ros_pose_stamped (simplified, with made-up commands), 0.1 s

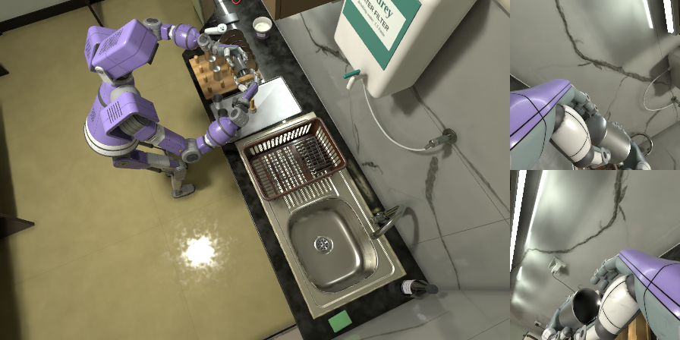R 583 -80 1091, 0 100 -1, 100 0 0, 68, tips 15 5 124, 24 88 125, 7 88 126, -10 40 66. L 587 -3 1090, -1 -100 0, -100 1 -1, 40, tips 15 -17 124, 23 -73 126, 7 -72 125, -10 -42 56. Base. Camera 288 -969 2293, 12 33 -94, 92 -39 -2
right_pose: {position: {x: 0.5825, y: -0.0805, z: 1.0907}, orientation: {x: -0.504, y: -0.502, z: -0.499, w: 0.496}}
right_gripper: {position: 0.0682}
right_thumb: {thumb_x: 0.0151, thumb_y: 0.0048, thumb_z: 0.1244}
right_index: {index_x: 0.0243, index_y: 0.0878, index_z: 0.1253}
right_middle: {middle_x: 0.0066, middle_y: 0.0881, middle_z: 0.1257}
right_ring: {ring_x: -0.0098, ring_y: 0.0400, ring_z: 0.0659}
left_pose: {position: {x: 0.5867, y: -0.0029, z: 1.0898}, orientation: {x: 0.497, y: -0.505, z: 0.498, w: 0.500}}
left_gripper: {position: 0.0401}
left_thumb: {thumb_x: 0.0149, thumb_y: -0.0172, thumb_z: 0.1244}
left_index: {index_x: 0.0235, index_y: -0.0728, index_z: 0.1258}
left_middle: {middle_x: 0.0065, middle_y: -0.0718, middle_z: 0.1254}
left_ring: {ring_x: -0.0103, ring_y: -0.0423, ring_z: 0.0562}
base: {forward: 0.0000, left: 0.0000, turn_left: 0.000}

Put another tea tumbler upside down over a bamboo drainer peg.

right_pose: {position: {x: 0.5645, y: -0.0933, z: 1.0883}, orientation: {x: -0.513, y: -0.535, z: -0.479, w: 0.470}}
right_gripper: {position: 0.0678}
right_thumb: {thumb_x: 0.0152, thumb_y: 0.0046, thumb_z: 0.1244}
right_index: {index_x: 0.0243, index_y: 0.0881, index_z: 0.1253}
right_middle: {middle_x: 0.0066, middle_y: 0.0883, middle_z: 0.1258}
right_ring: {ring_x: -0.0098, ring_y: 0.0400, ring_z: 0.0660}
left_pose: {position: {x: 0.5843, y: 0.0201, z: 1.0888}, orientation: {x: 0.490, y: -0.543, z: 0.482, w: 0.483}}
left_gripper: {position: 0.0254}
left_thumb: {thumb_x: 0.0160, thumb_y: -0.0318, thumb_z: 0.1221}
left_index: {index_x: 0.0225, index_y: -0.0653, index_z: 0.1244}
left_middle: {middle_x: 0.0063, middle_y: -0.0652, middle_z: 0.1241}
left_ring: {ring_x: -0.0103, ring_y: -0.0424, ring_z: 0.0561}
base: {forward: 0.0002, left: 0.0000, turn_left: 0.000}
